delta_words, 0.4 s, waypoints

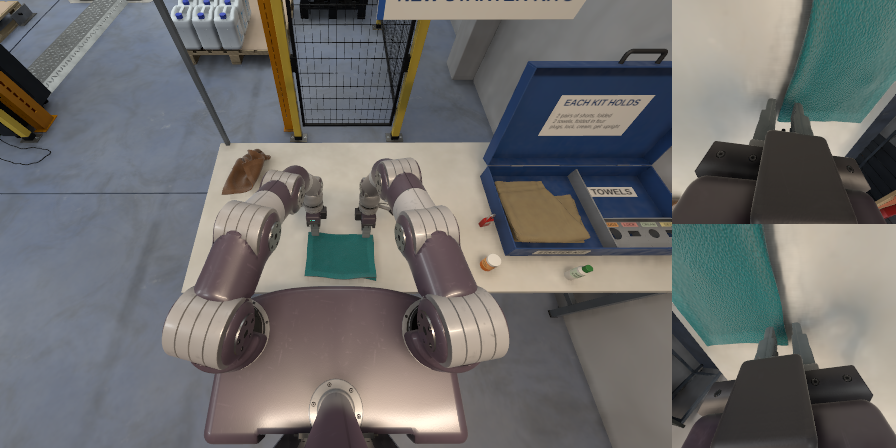R 114 930 457, 0 97 -24, 0 24 97, 24. L -79 929 465, 0 98 -22, -1 -22 -98, 24. Base. Head 0 62. Camera 1763, 0 88 47, 100 0 0

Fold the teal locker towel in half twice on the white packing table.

R up 21 away 10 tipaway 5 open 6 L up 21 away 10 tipaway 5 open 6 B500500500
